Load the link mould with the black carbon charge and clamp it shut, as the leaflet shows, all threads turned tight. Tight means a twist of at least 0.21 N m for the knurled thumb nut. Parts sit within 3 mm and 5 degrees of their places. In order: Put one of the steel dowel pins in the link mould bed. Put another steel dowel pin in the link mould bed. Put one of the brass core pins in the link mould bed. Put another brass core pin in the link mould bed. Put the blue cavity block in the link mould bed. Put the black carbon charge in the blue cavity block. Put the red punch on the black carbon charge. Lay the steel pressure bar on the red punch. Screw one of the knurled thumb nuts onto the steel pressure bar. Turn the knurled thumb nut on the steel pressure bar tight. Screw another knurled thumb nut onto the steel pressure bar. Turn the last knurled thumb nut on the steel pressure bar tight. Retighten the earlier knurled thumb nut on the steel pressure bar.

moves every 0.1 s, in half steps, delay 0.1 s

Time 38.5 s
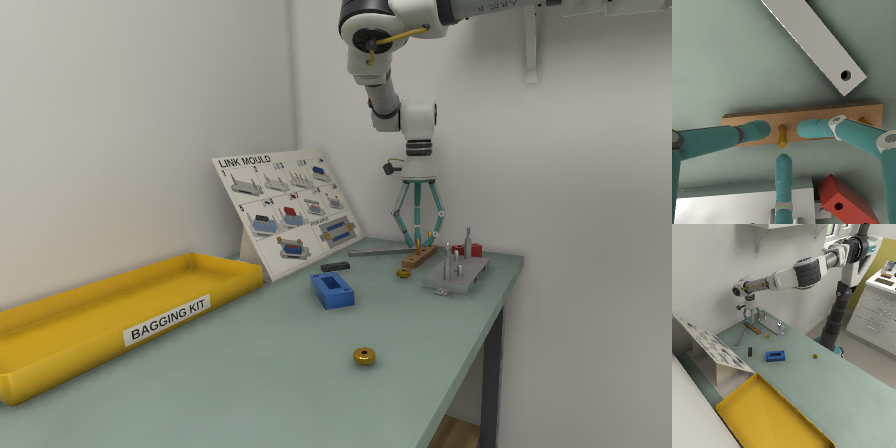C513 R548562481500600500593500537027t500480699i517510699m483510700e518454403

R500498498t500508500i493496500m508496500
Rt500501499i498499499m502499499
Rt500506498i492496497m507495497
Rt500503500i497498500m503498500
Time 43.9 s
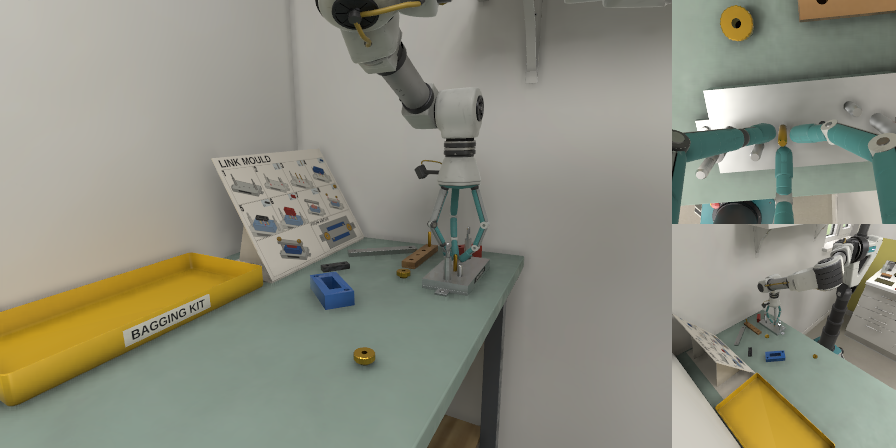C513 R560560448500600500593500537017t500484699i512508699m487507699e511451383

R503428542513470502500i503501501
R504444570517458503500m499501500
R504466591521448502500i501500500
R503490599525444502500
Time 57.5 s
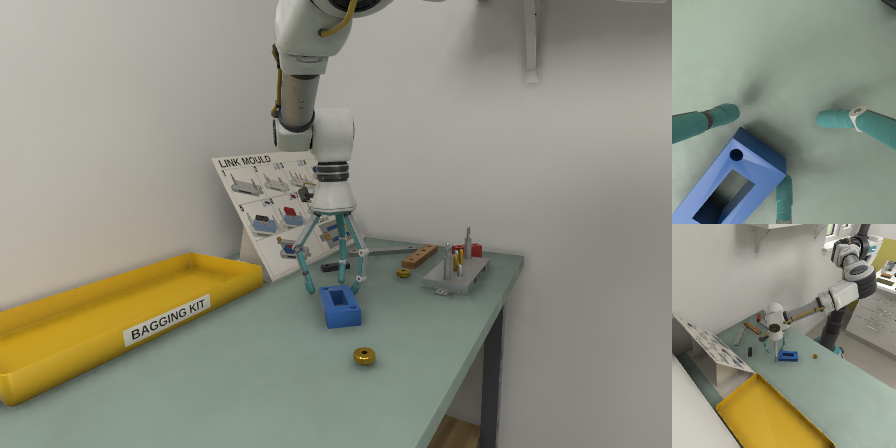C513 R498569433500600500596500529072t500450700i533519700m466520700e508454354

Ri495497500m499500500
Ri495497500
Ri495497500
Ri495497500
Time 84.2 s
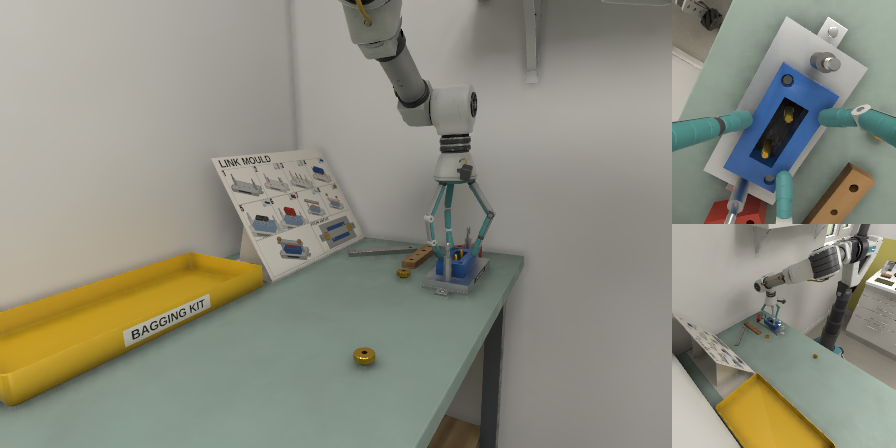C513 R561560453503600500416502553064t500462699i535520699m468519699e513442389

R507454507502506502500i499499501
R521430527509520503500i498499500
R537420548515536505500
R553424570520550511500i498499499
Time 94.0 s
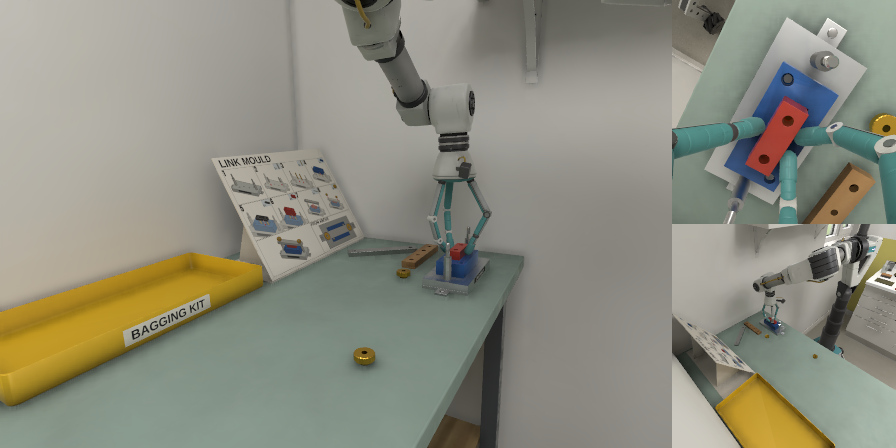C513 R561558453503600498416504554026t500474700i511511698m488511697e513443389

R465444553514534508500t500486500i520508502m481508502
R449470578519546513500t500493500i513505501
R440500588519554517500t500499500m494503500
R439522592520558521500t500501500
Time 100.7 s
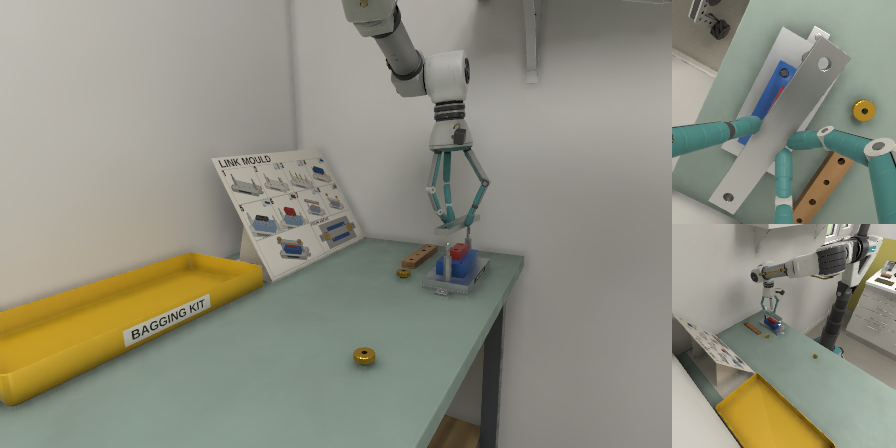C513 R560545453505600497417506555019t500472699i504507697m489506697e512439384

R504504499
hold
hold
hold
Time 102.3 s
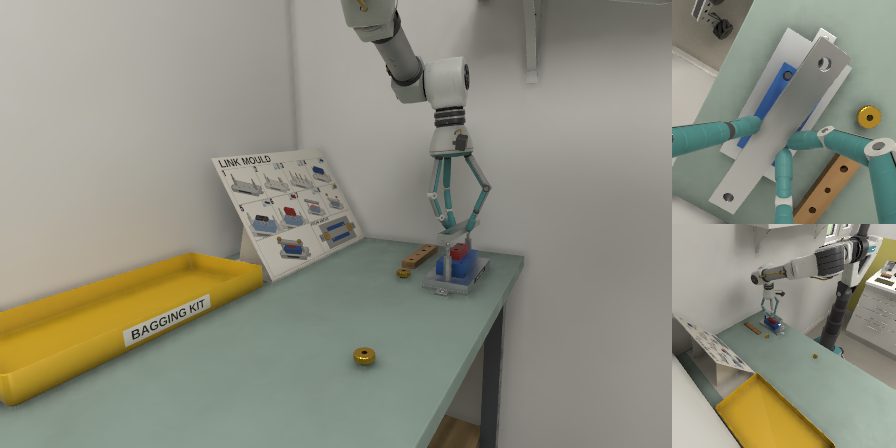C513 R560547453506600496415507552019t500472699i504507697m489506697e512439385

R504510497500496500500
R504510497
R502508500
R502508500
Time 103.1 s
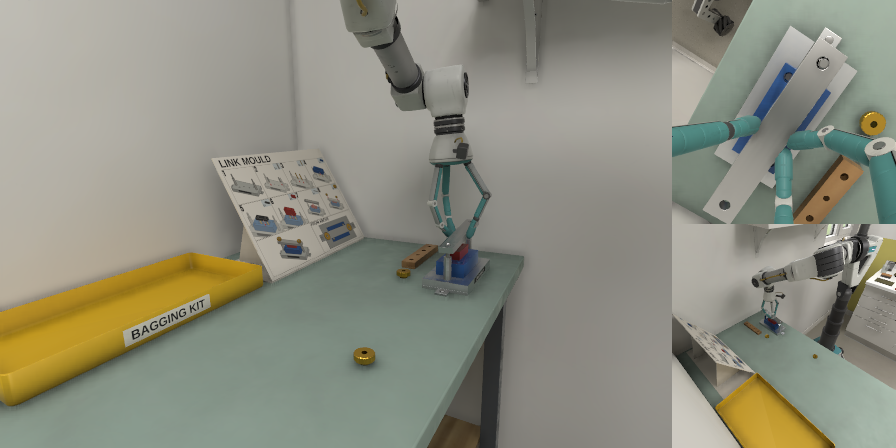C513 R560551452506600497414507550019t500471699i504507697m490506696e512440386

hold
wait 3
R502496500
R502502500
R502506500
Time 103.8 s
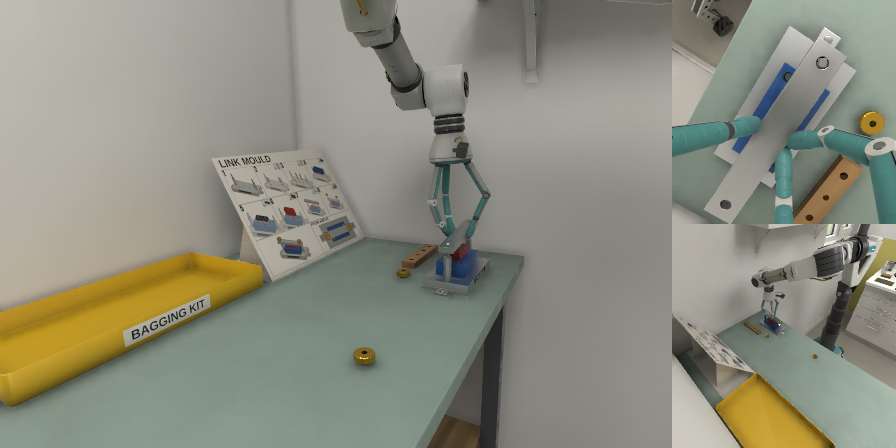C513 R560550453506600497414507551019t500471699i504507697m489506696e512440386

R502510500
R502514500
R502518500
R502496500
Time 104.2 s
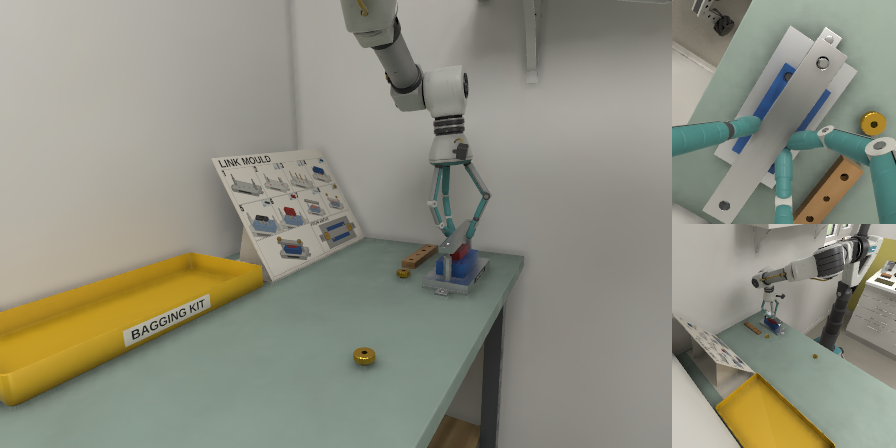C513 R560551453507600497414507550019t500471699i503507696m490506696e512441386

hold
hold
R504490499
hold
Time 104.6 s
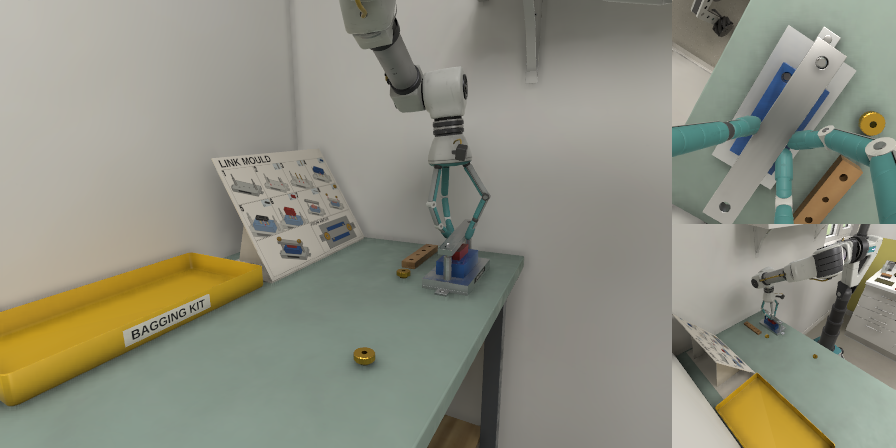C513 R560551453506600496414507550020t500472699i504507697m489506696e512441386

hold
hold
R504494497500498502500
R506496497501496504500
R506498499499496504500
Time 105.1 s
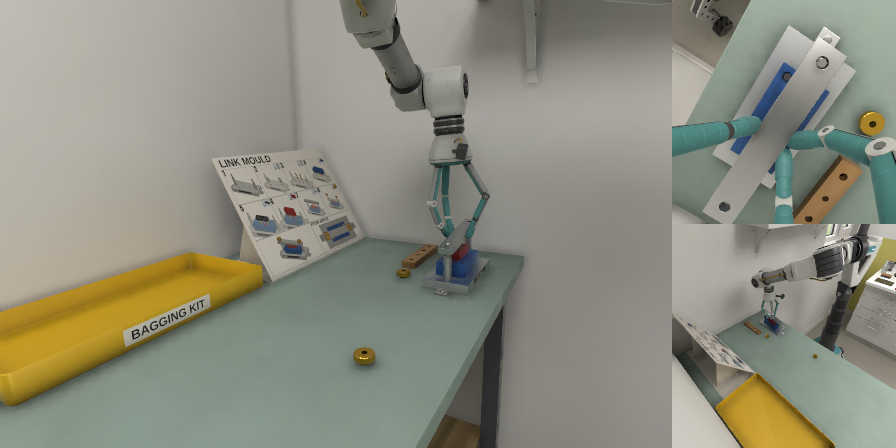C513 R560551453505600497414506550020t500472699i504507697m489506697e513440386

R506500501495498505500
R504502501489500506500
R507504503487500508500
R507504503487500508500
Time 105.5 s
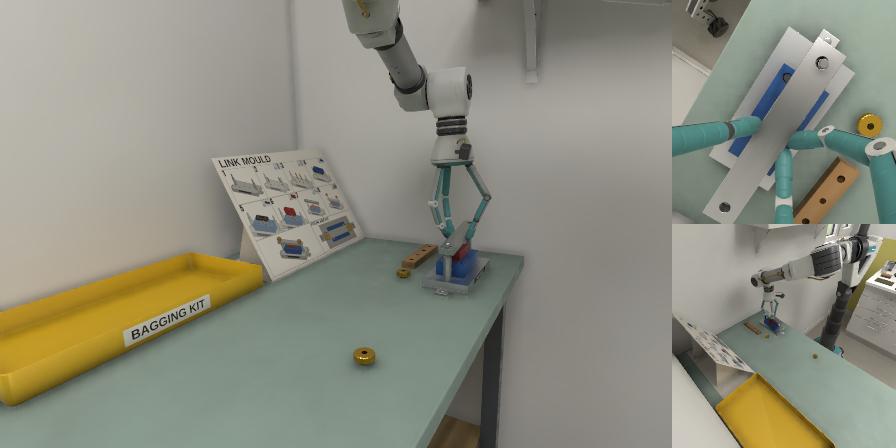C513 R560552453503600494413505549020t500472699i504507697m489506696e514440389

R507504503489500508500
hold
hold
R504494497
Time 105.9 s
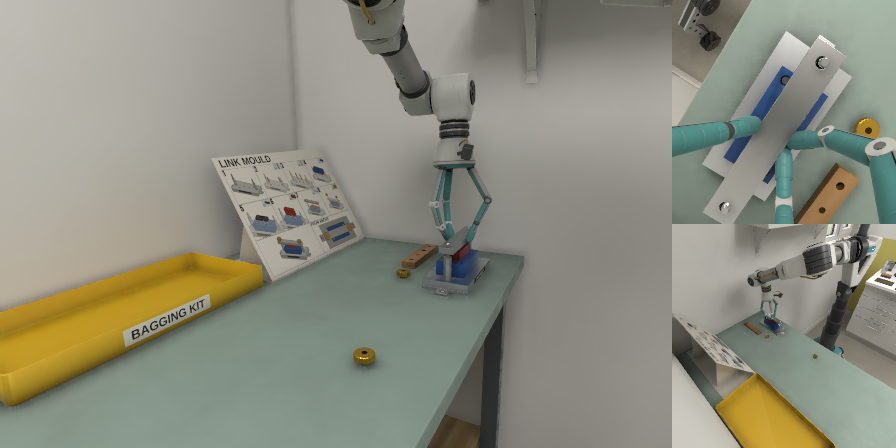C513 R560553453498599487413505549020t500472699i504507697m489506697e516441396

hold
hold
R504496499
R504502499
R502506500
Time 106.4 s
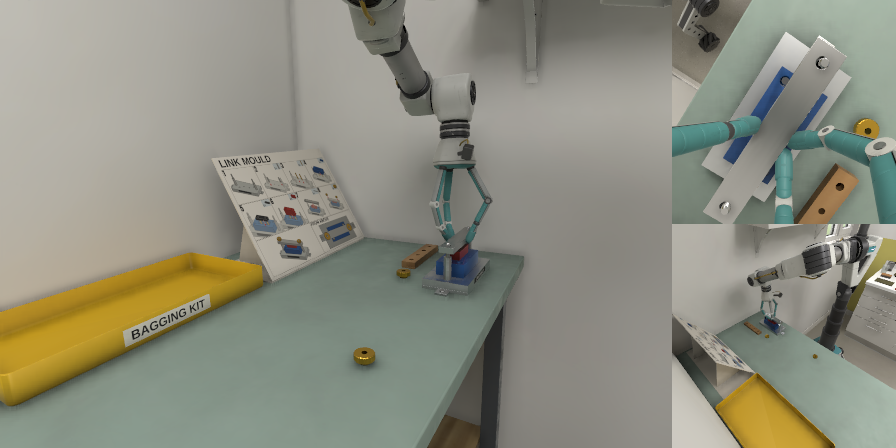C513 R560553453498599487413505548020t500472699i504507697m489506697e516441396

R502510498
R502508498
hold
hold
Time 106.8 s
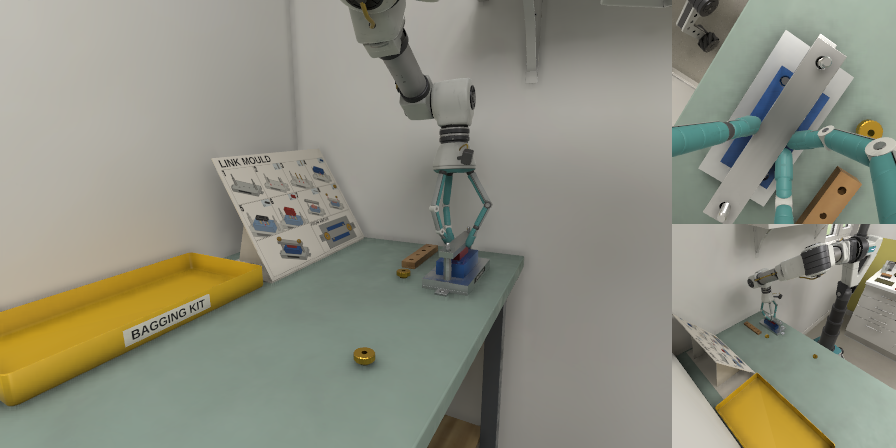C513 R560555453498599487413505549020t500472699i504507697m489506697e516441397

hold
Rt500521494i499486497m503493498
Rt500509498i500494499m500496499
Rt500499500i501500500m499500500
Ri501500500m498500500
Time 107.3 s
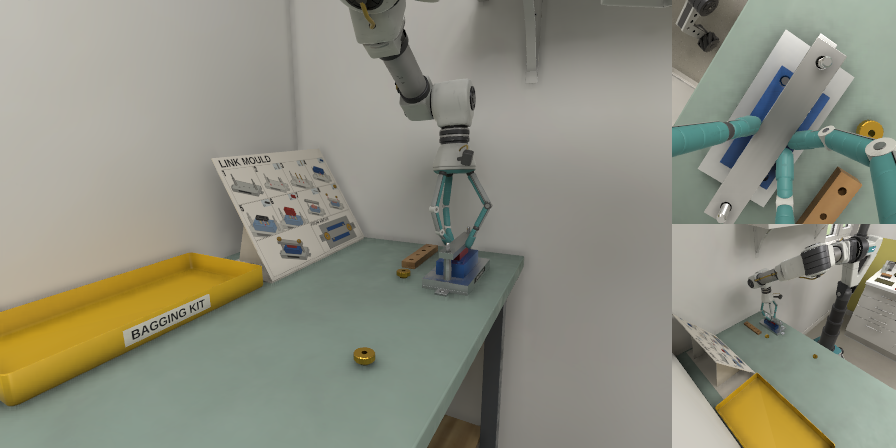C513 R560556453498599487413505549020t500471699i504508697m490507697e516441397

Rt500498500i502500500m498500500
R502494500t500498500i503501500m497500500
R502478498500498502500t500496500i506502500m495502500
R500460498503494504500t500490500i519507501m485508502
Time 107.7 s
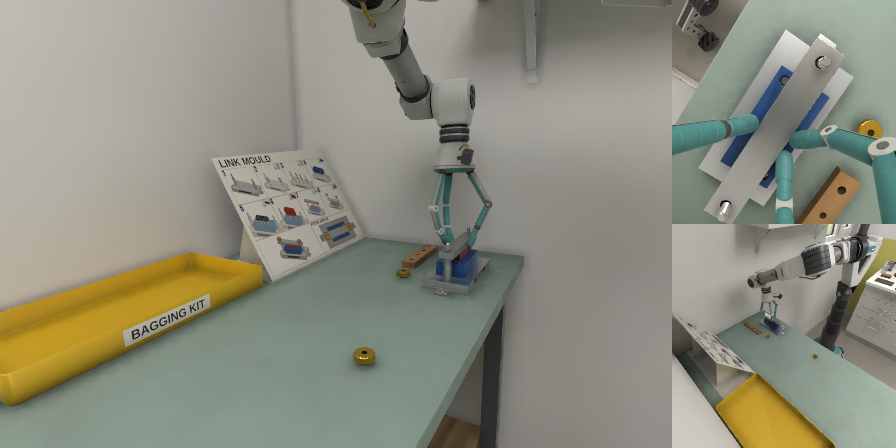C513 R560555453498599487413505549026t500468699i506509697m487508697e516441396

R487442494511482506500i522509501m485509502
R468440493520468511500t500496500i517507501
R446466491529456513500t500501500i508503501m495503501
R433500490533448512500t500503501i503500501
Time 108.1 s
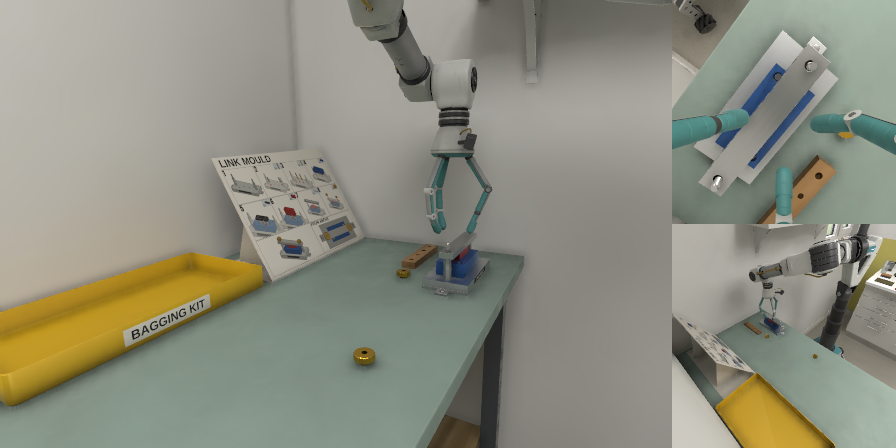C513 R556546453495600495407497537058t500460699i528518699m471516699e514438390

R429528490537444512500t500504501
R429542490538444509500t500504500
R437552491538448506500
R448556491533454504500
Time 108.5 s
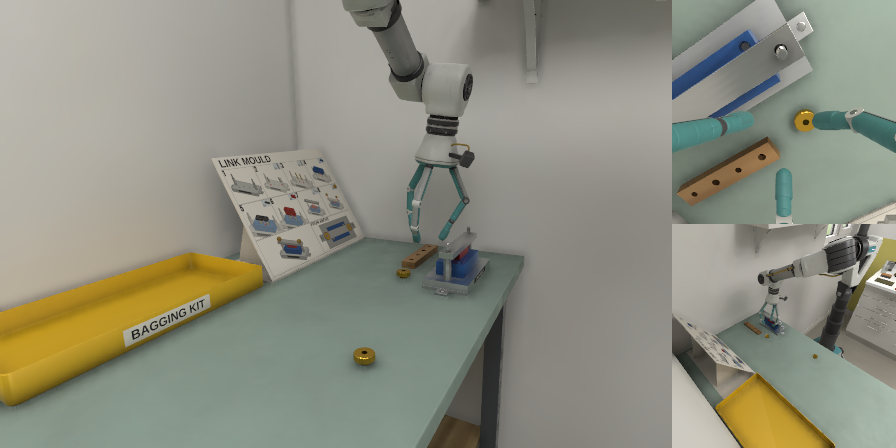C513 R543551452487598513401486503057t500464700i530517699m470517699e511435378

R464552494525466502500
R481544497516476501500
R494528499510488500500
hold
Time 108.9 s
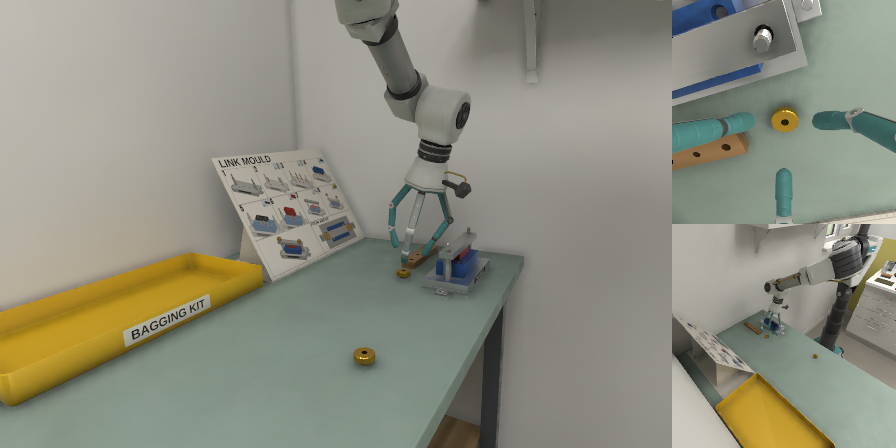C513 R536561452482595525403487480056t500465699i530517699m470517699e510440372

hold
hold
hold
R495514509479500487500t500505500i495497500m505497500
R487532519463500476500t500511500i490494500m509495500
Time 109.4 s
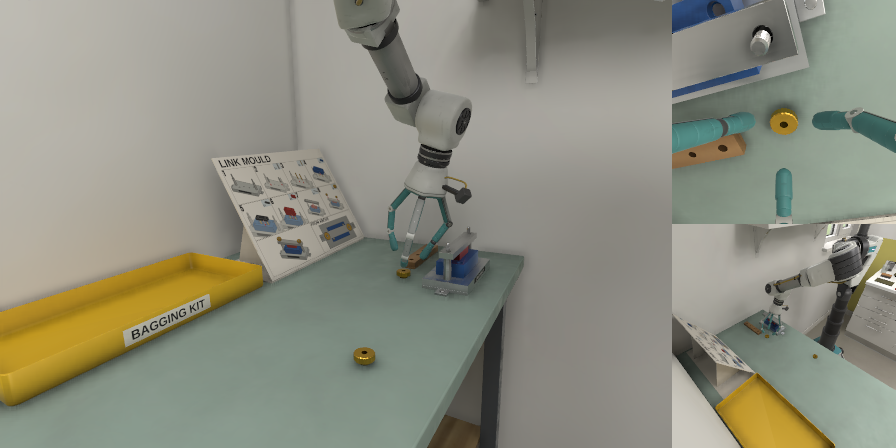C513 R536561452482595525403487480056t500465699i530517700m470517699e510440373

R484548527456498471500t500512500i490494500m510494500
R488552526465500474500t500501500i498499500m501499500
R496536513478500481500t500505499i492496498m508496498
R501516504490500492500t500502500i498499500m502499500
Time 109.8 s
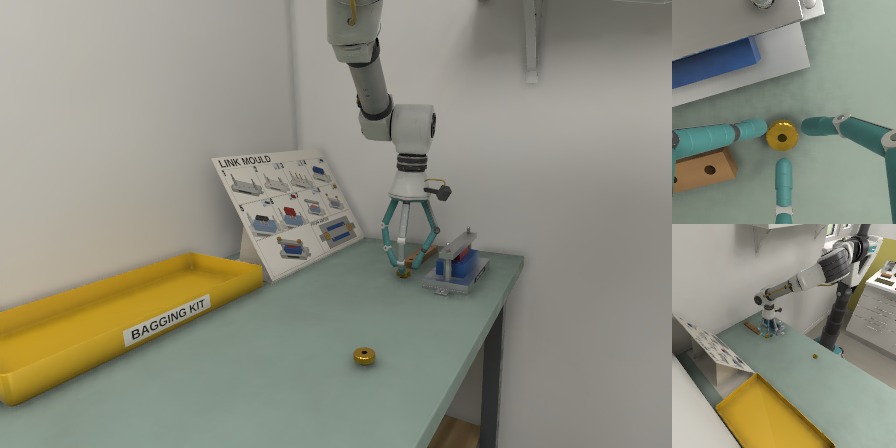C513 R534569454496600504402497481035t500476699i521512699m479512699e511445382

Rt500504500i497498500m503498500
Ri499499500m500500501
R504496497t500508498i489494497m510494497
Rt500514496i482490494m518490494
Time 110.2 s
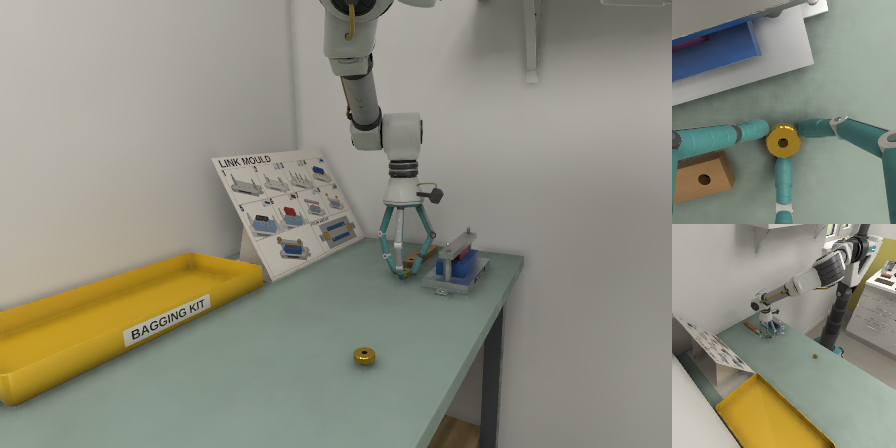C513 R534571455500600500402500481029t500478699i518510699m482511699e511447384

Rt500516495i480489492m520488492
hold
Rt500513496i483490494m517489494
Rt500512496i485491494
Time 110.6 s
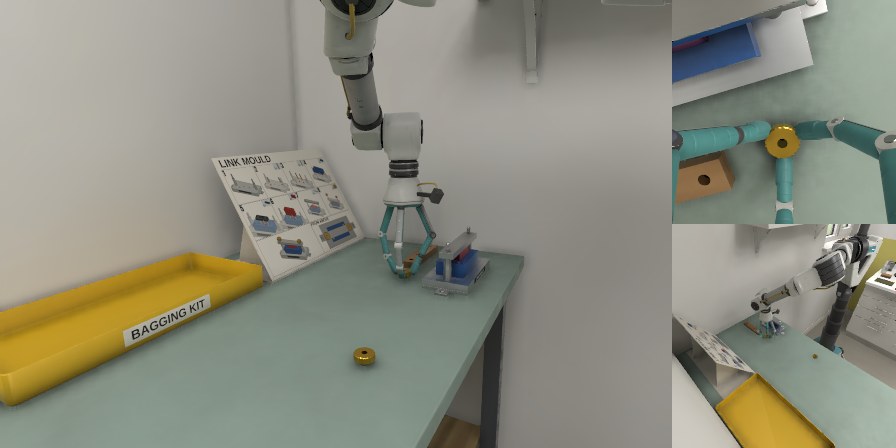C513 R534571454500600500402500481024t500481698i515509698m484510699e511447384

hold
Rm516489494
hold
Rt500513496i484490494m517488493
hold
Rt500514496m518488493
hold
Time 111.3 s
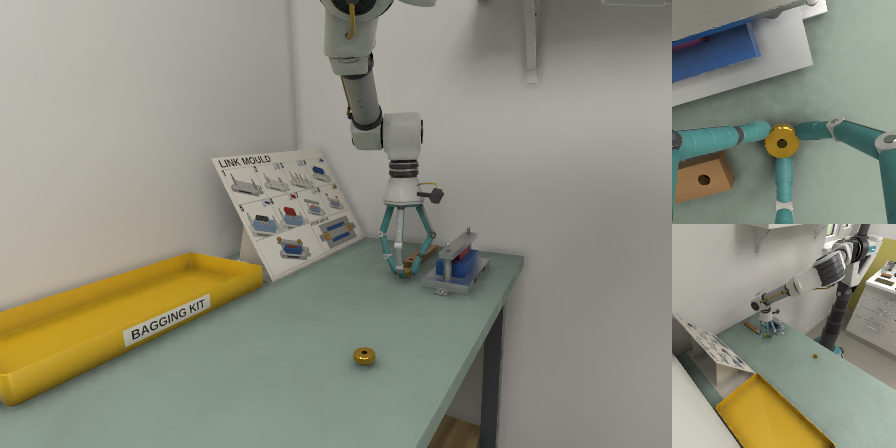C513 R534571454500600500402500481024t500480698i515509698m484510699e511447384

R504492499
R504472499t500513496
R506446497500498500500
R512408490500496500500i485490494m517488493
R523380480500492500500
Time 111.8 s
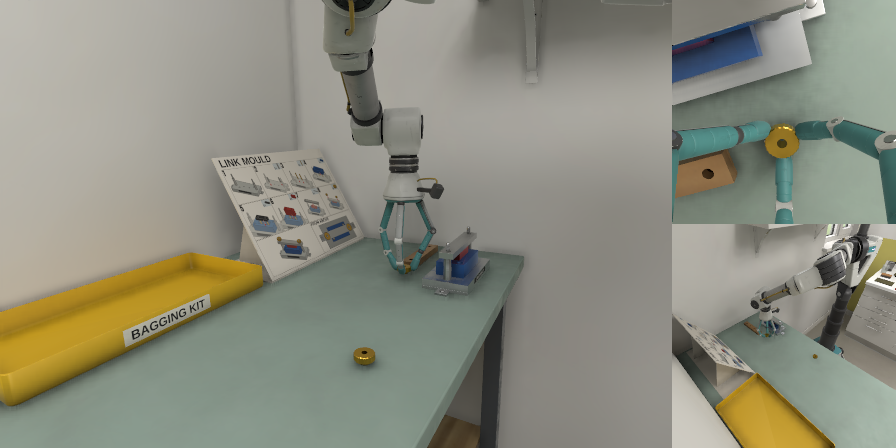C513 R534567454500600500402500481024t500480698i515509698m484510699e511445383

R540368462500490500500
R558370447500488500500e500440445
R573384430498488500500i483490494m518488493
R580406423498486500500
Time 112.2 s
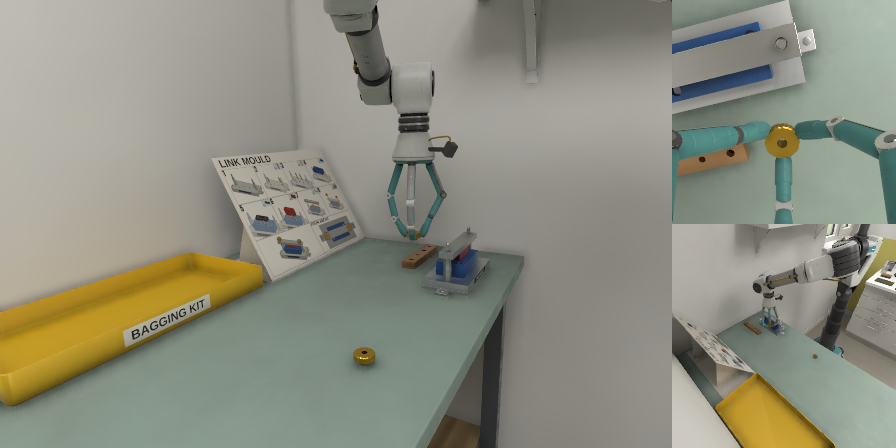C513 R540546449500600500403500476024t500480698i515508698m483509699e510436373

R569468433498488500500
R549528453
R526558477498496498500t500512496i484491494m517489493
R513556492t500512497m516490494
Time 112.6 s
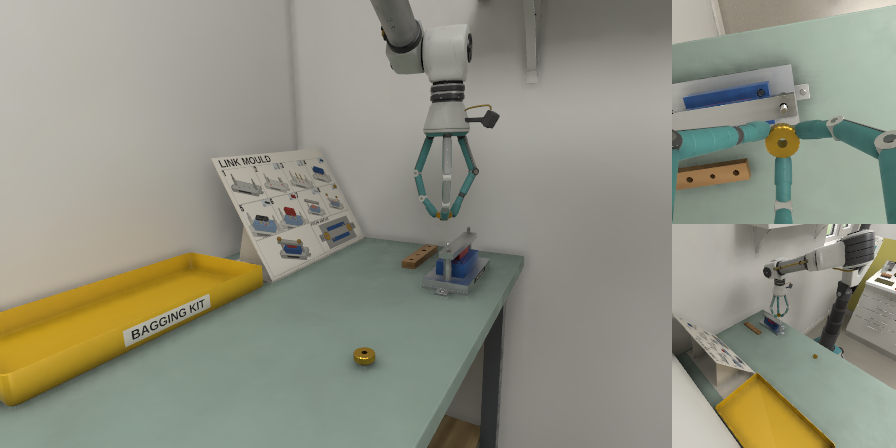C513 R552538437499600500405499469024t500480698i515508699m484509699e511430366

R506532497i485491494
R504514497i484491494
Ri485491494
hold
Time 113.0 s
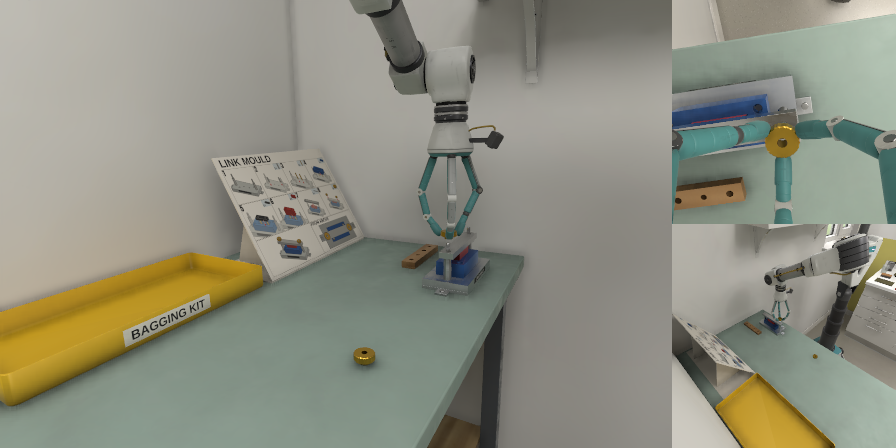C513 R553546436500600499405500468024t500480699i515508699m484509699e511432369

Rt500510497i486492495m514491494
Ri487493495m513492495
R502502500
R502506500t500511497i486492495m514491495
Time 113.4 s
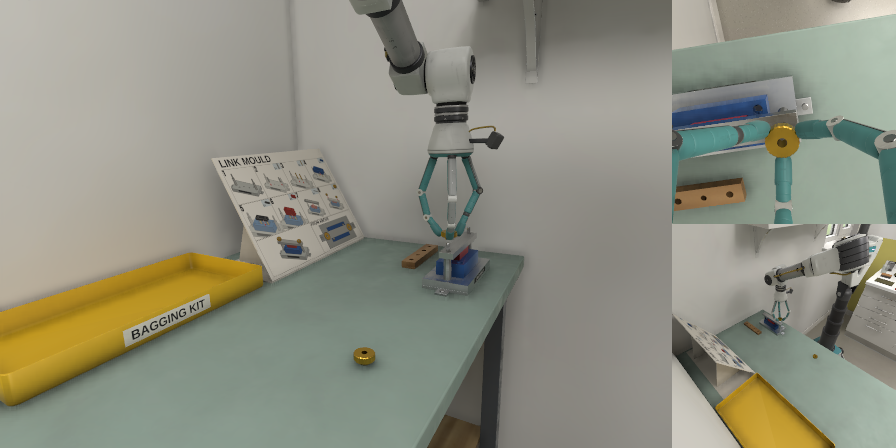C513 R553546436500600499405500468024t500480699i515508699m484509699e511432369

R502510500t500512497i485492495m515490494
R502510500
R502512500
R502512500t500510497i486492495m514491495
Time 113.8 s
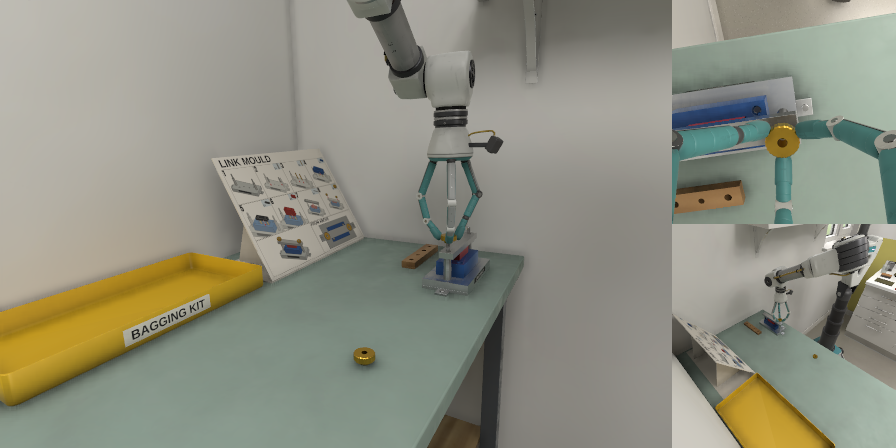C513 R553548436500600499405500468024t500480699i515508699m484509699e511433370

R504512499t500509497i487493495m513492495
R504512499t500508498i488493496m512492496
R504510499m511492496
R504506499t500510497i487493495m513491495
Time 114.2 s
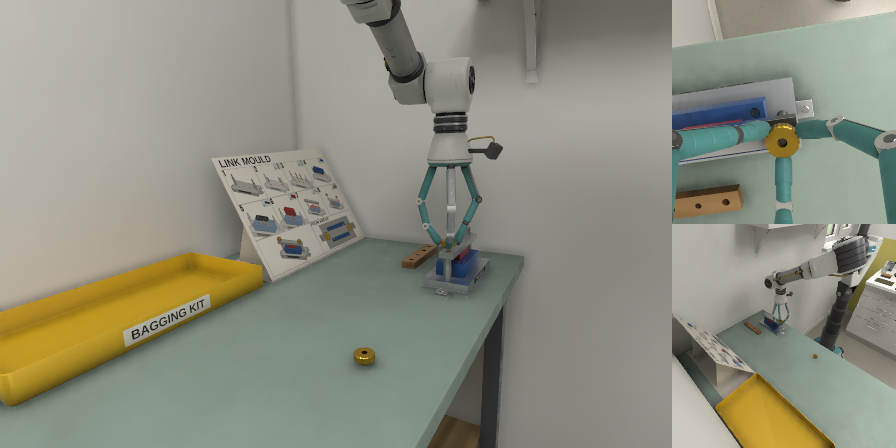C513 R552550436500600499405500468025t500480699i515508699m483509699e510434371

hold
hold
R502502502500546500500t500511497i485492495m516490494
R502502502500594500500i484491494m517489493
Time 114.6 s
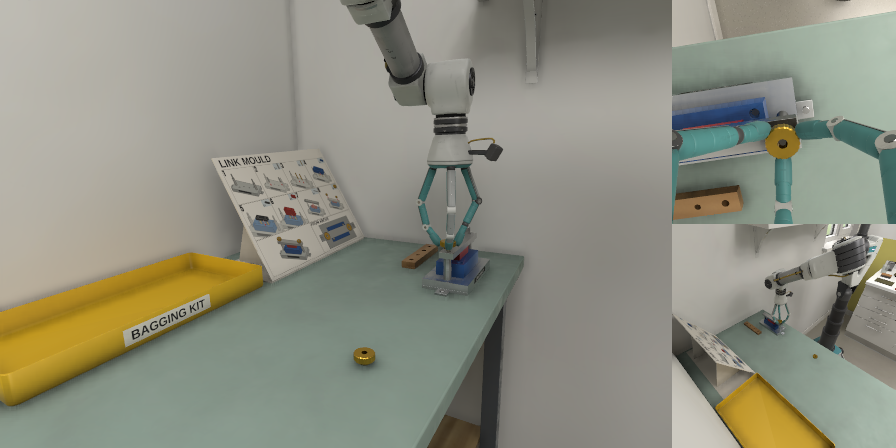C513 R553551436500600499404500474024t500481698i515508698m484509699e510434371

R502502502500630500500t500512497i483491494
R502502502500640500500
R504502501500644500500
R504502501500644500500
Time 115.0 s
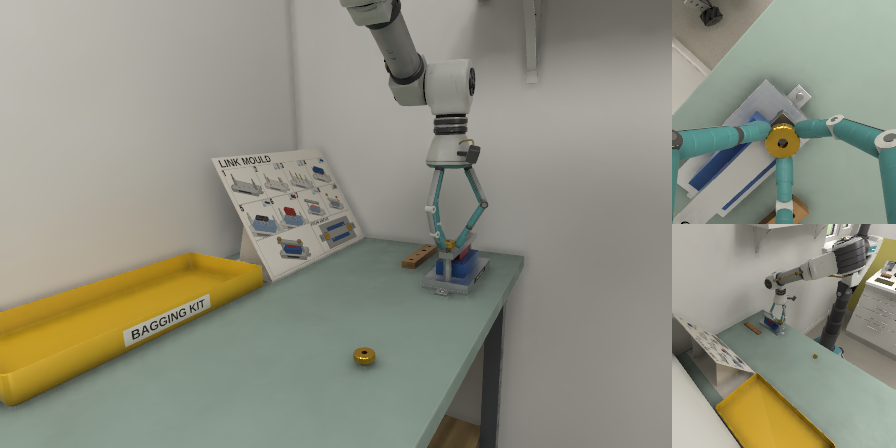C513 R552551436500600500414500551024t500481698i516508698m485509698e510435371

R504502501500644500500i482492493m515488494
R504502501500644500500
R504502501500644500500
R504502501500644500500
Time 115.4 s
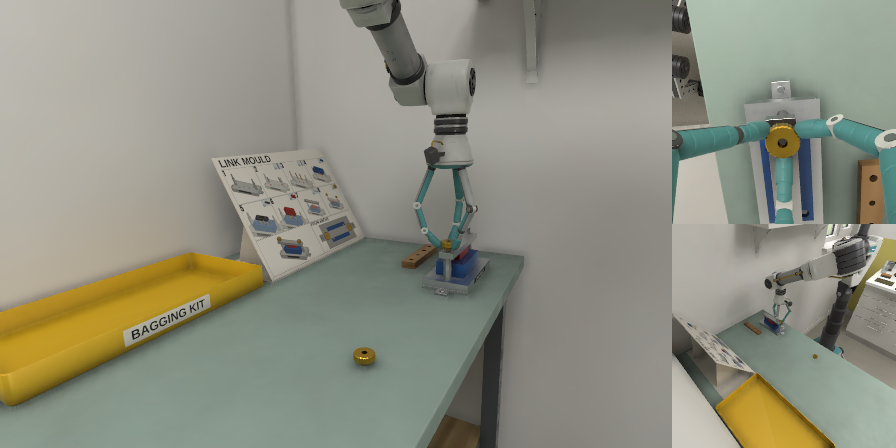C513 R553551437500600500471500596024t500480698i516508698m485509698e510435371

R504502501498644500500
R504502499498644500500t500513496i482493494
R504502499500644500500
R504500499500644498500
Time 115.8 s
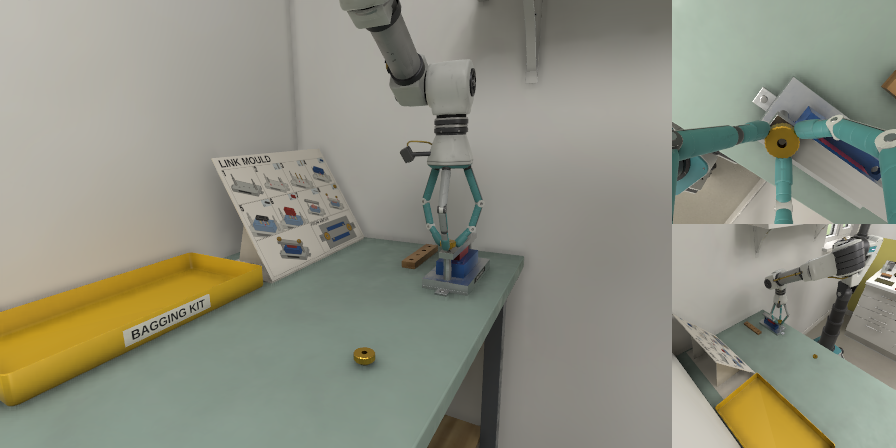C513 R553551437500600499554501584024t500480699i515508698m484509698e510436371

R504500499500644498500
R504502499500644500500e501500508
R504502499500644500500
R504502499500644500500
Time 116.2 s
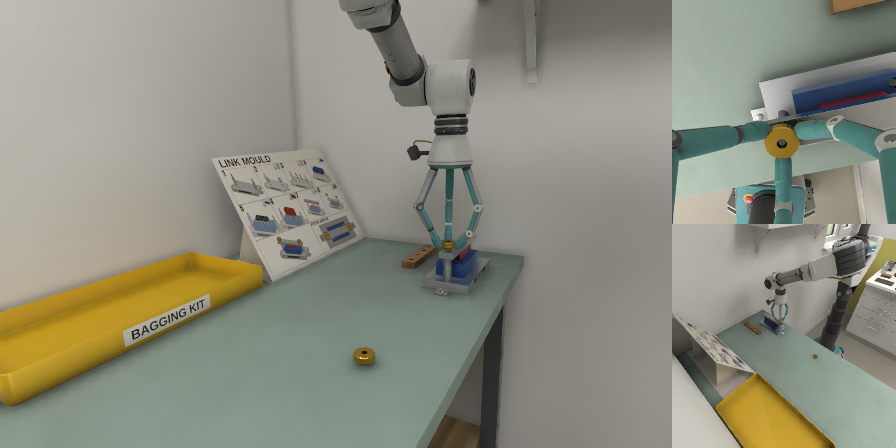C513 R553551437500600499599500514024t500480698i515508698m484509698e510436371

R504502499500644500500
R504502499500644500500
R502500498500644500500
R502500498500644498500
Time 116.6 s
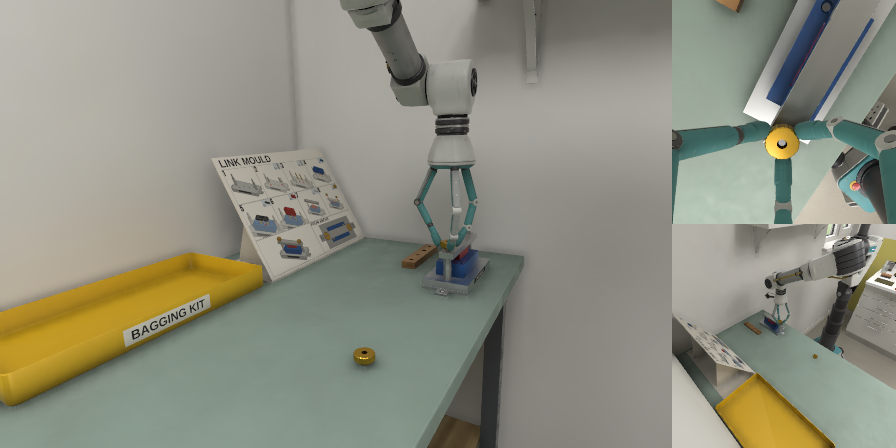C513 R553551436500600500576500434024t500481698i515508698m483509698e510436371

R502502500500644498500
R502502500500636500500
R502502500500596500500
R502500500500550500500
